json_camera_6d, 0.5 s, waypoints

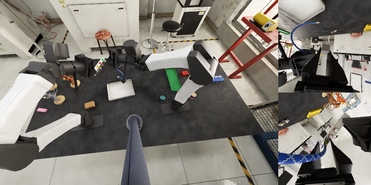R -189 -177 572, -92 -24 32, -40 48 -78, 35. L -271 -122 551, 33 -34 88, -87 -46 15, 21. Camera 625, 0 -46 -89
{"right": {"position": [-0.189, -0.177, 0.572], "rotation": [-0.031, 0.847, 0.531, -0.398, 0.476, -0.784], "gripper": 0.035}, "left": {"position": [-0.271, -0.122, 0.551], "rotation": [-0.356, 0.820, 0.447, -0.873, -0.463, 0.154], "gripper": 0.021}}

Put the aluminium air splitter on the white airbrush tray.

{"right": {"position": [-0.192, -0.178, 0.568], "rotation": [0.433, 0.075, 0.898, -0.465, 0.872, 0.152], "gripper": 0.035}, "left": {"position": [-0.271, -0.122, 0.551], "rotation": [-0.356, 0.820, 0.447, -0.873, -0.463, 0.154], "gripper": 0.011}}
